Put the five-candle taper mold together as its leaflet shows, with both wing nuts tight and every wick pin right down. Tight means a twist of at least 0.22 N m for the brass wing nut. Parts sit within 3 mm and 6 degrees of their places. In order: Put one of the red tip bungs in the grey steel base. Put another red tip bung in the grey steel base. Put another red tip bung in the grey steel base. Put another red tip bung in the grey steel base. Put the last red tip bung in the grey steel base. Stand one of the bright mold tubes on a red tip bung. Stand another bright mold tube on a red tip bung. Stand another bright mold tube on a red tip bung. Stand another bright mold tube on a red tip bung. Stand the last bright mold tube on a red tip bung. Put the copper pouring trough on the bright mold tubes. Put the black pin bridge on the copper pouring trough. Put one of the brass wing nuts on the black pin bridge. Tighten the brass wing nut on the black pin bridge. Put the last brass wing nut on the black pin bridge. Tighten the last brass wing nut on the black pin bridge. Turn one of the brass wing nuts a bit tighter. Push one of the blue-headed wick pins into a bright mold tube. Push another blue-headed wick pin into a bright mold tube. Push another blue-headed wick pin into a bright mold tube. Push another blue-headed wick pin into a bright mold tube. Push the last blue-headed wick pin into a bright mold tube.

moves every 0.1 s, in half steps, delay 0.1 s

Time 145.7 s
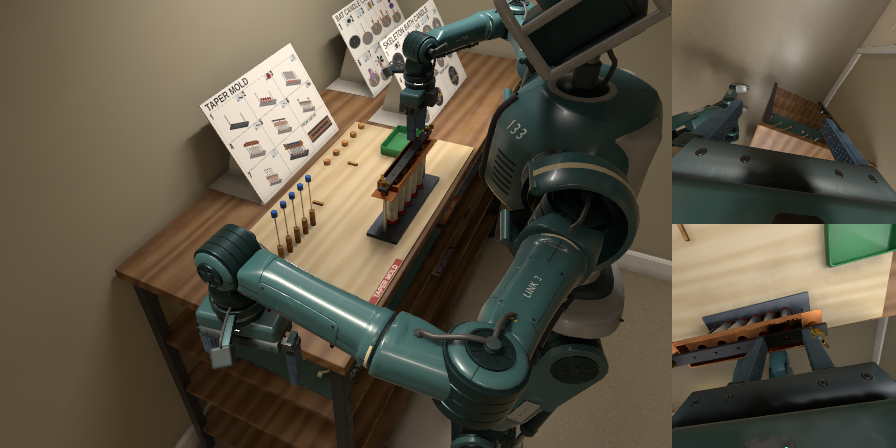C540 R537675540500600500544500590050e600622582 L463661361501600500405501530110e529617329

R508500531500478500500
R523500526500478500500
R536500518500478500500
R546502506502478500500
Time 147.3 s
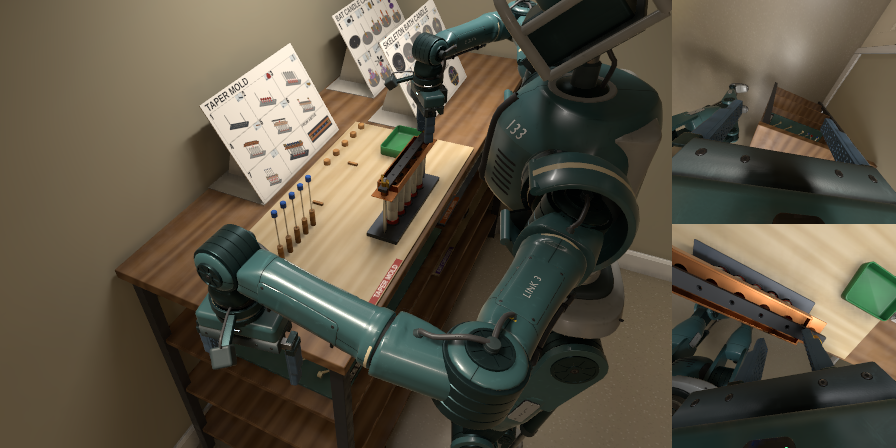C540 R542675539500600500478500597050e604623582 L463661361501600500405501530110e529617329

R506500535500478502500
R520500535500478502500
R534500533500478500500
R543502523500478500500
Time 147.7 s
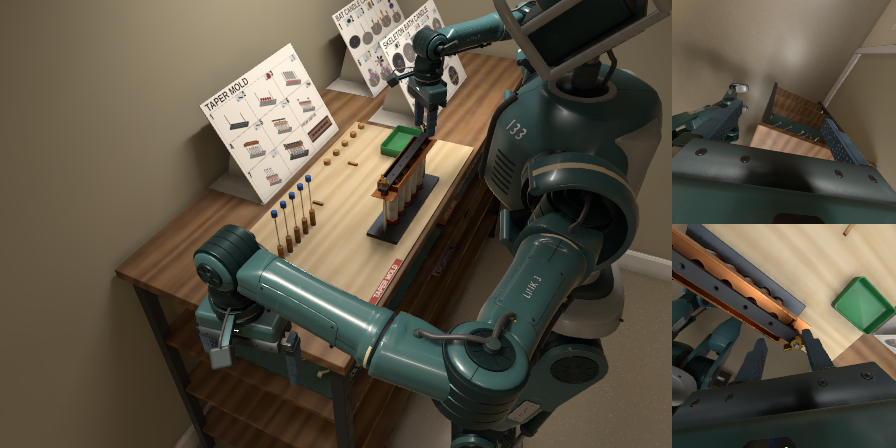C540 R545675545499600499462500592050e610624581 L463661361501600500405501530110e529617329

R546502510502478500500e554516486 Le500500498
R542500497502478500500
R534500484500478498500
R522502474500480498500
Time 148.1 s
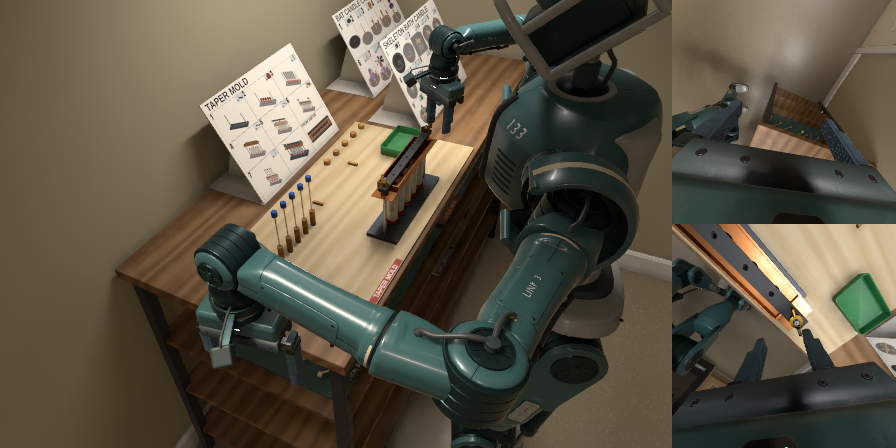C540 R553675547499600500446499584050e621627579 L463661361501600500405501530110e529617329

R509500468500478498500
R490500467500478500500
R479500471500478500500
R470500481500478500500
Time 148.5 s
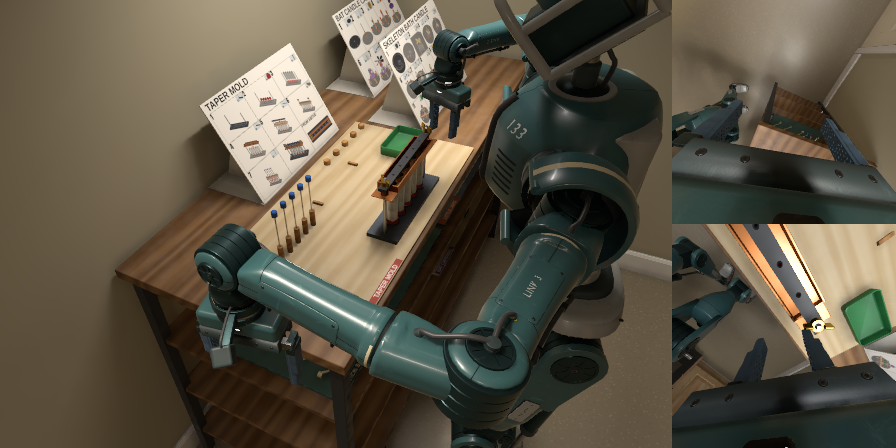C540 R553676540500600500432500573050e617625580 L463661361501600499405501530110e529617329

R466500492500478500500
R469500508498478500500
R475500521498478500500
R486500533500478502500
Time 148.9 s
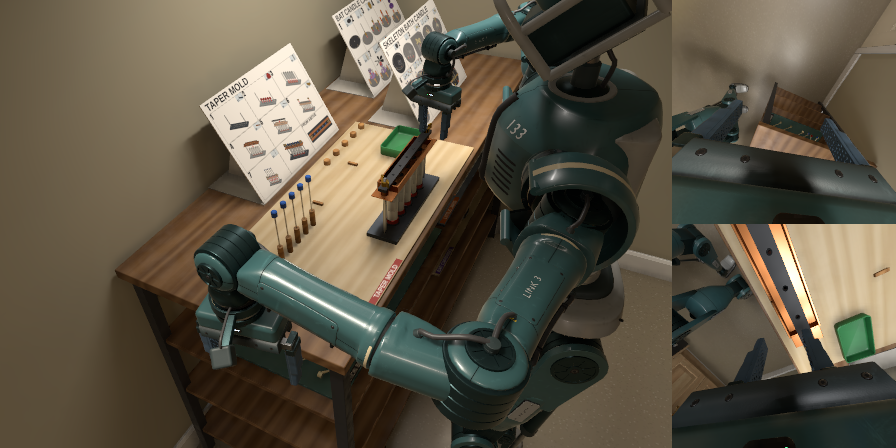C540 R548676540500600500422500563049e611624581 L463661361501600500405501530110e529617329

R497500541500476502500
R512500545500478500500
R524500542502478500500
R533502535502478500500
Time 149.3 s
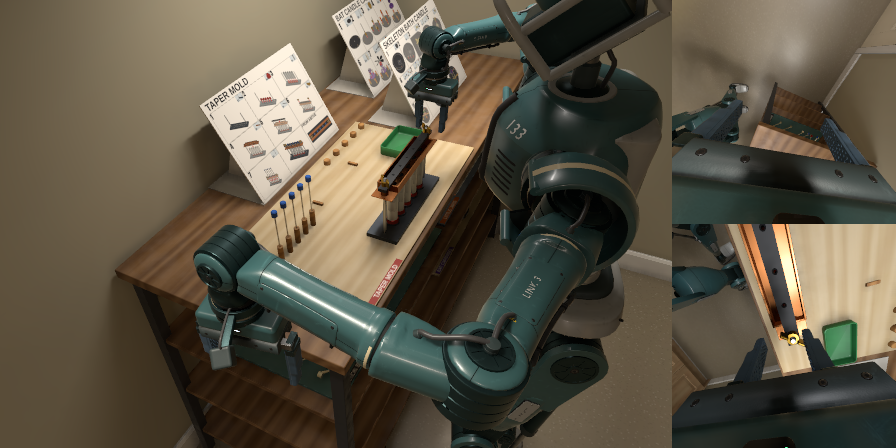C540 R548676548500600499412500548050e616625580 L463661361501600500405501530110e529617329

R536502522500478500500
R535500504500478500500
R531500490502478500500e524514488
R522500476502478498500
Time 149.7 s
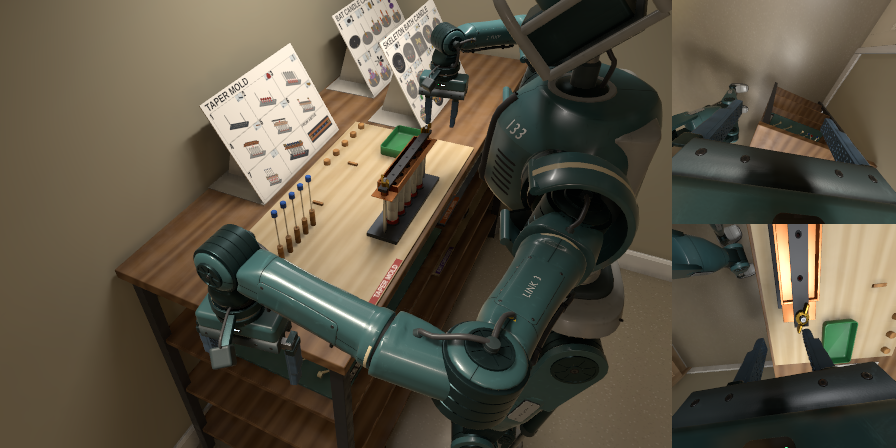C540 R555676552499600500405499533050e626627577 L463661361501600500405501530110e529617329

R512500467500478498500
R498500464500478500500
R488500466498478500500
R477500474498478500500
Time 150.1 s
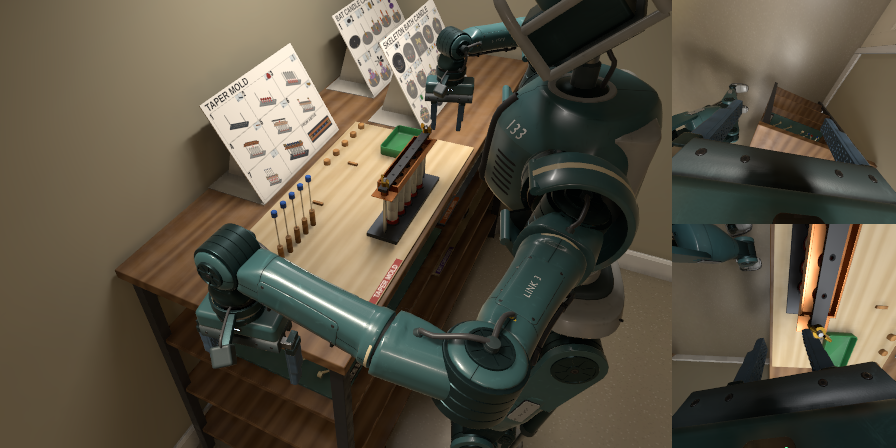C540 R556676544500600500401500514050e624627578 L463661361501600500405501530110e529618329

R469500487500478500500
R467500506500476500500
R469500520500478500500
R477500529
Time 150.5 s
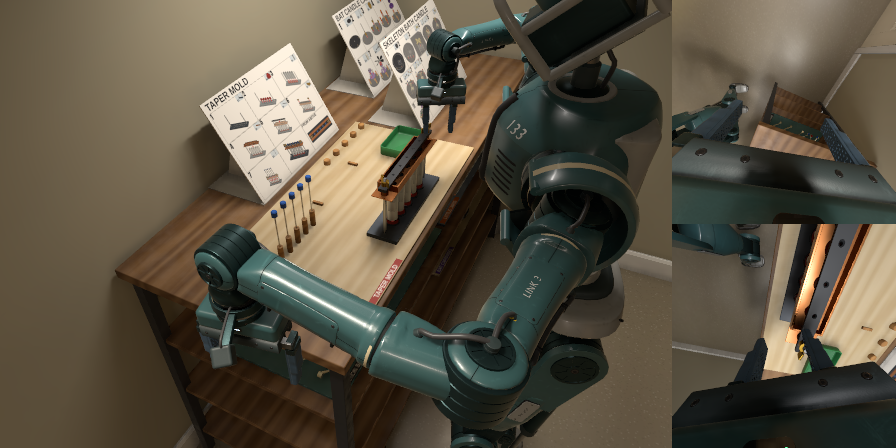C540 R551676544500600500400500499049e618626580 L463661361501600499405501530110e529618329

R488500533500496502500
R495500527
R497500519
R489500506
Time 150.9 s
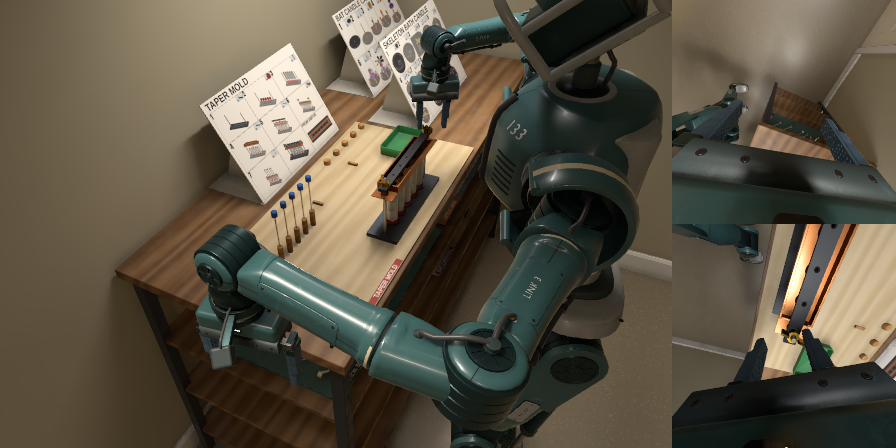C540 R549676549500600500400500495050e618626580 L463661361501600500405501530110e529618329

R479500496
R482500493
R493500497
hold
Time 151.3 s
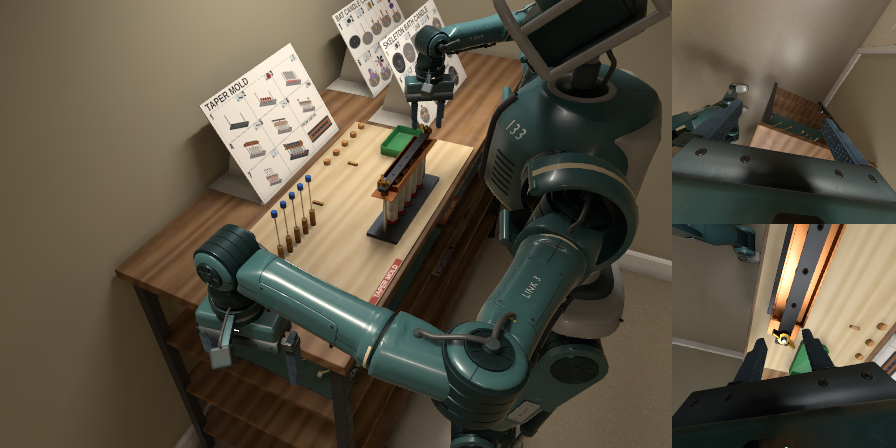C540 R545676549500600500400500496050e614625580 L463661361501600500405501530110e529618329

hold
R500506500
R502512500
R502512500
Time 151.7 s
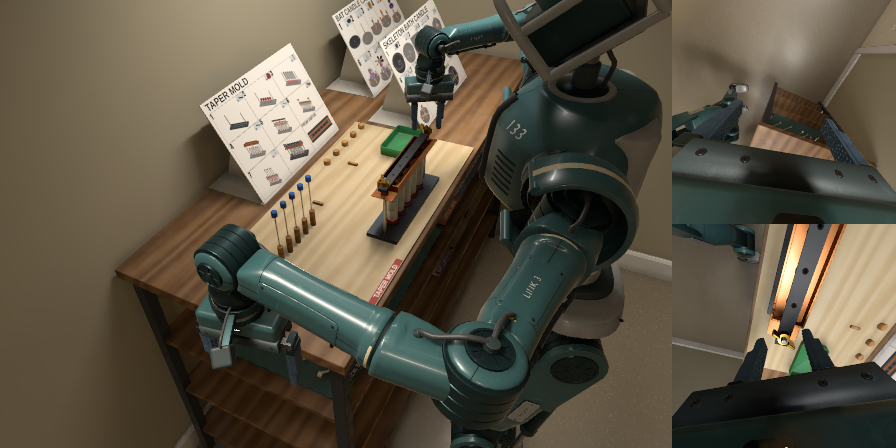C540 R545677549500600500400500496050e614625580 L463661361501600500405501530110e529618329

R500508500
hold
hold
R500500500500500500460
R500500500500500500460
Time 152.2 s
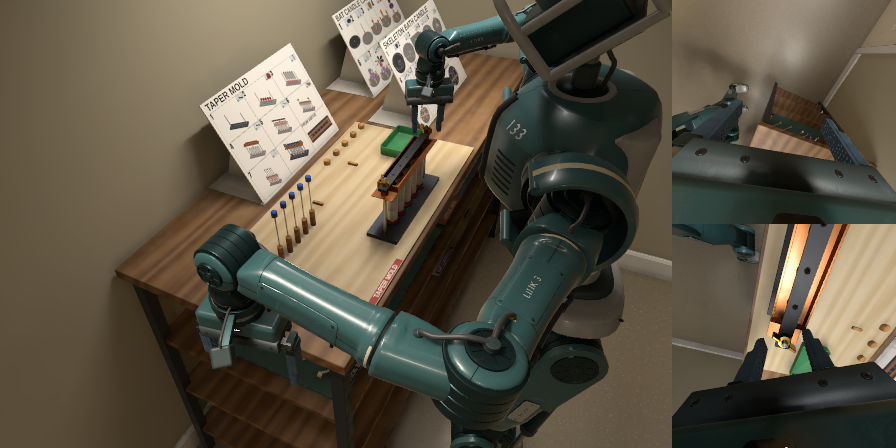C540 R546678549500600500400500496050e615625580 L463661361501600500405501530110e529618329

R500500500500500500460
R500500500500500500460
hold
hold
